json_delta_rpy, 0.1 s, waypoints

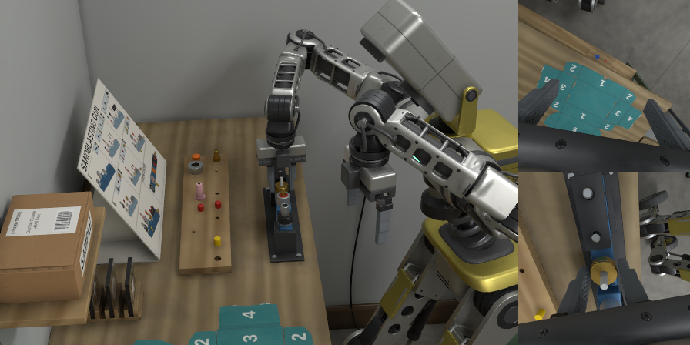R 327 -240 96, 0 0 -100, -98 21 0, 37. L 350 270 355, 0 0 -100, 0 100 0, 110. Camera 891 1368 1244, -25 -80 -55, -95 32 -3

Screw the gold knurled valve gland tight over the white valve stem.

{"right": {"position": {"x": 0.0, "y": 0.1, "z": 12.0}, "rotation": {"roll": 0.0, "pitch": 0.0, "yaw": 33.1}}, "left": {"position": {"x": 0.0, "y": -0.4, "z": -1.0}}}
